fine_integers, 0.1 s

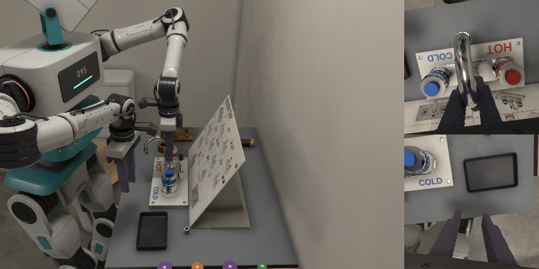R 350 -139 149, 0 0 -100, 7 -100 0, 37. L 401 66 124, -1 0 -100, -33 94 0, 18. Base. Camera 780 -858 840, -23 81 -53, 96 29 3
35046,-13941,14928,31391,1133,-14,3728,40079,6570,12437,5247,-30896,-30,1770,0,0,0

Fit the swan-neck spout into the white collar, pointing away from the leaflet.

35067,-13943,14911,31393,1132,2,3728,40189,6534,12128,5243,-30920,31,0,25,-5,-1
